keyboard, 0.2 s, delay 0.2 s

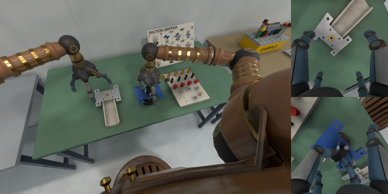R 22 645 495, 0 100 0, -95 0 -30, 20, tips 0 -21 177, 122 0 175, 0 19 177, -122 0 175. L -333 607 488, 0 100 0, 30 0 -95, 195, tips 0 110 179, 110 0 179, 0 -110 179, -110 0 179. Camera 769, 0 83 55, 100 0 0

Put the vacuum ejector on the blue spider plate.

R> x15 thumb 0 -3 2 index -2 0 1 middle 0 4 3 ring 2 0 1
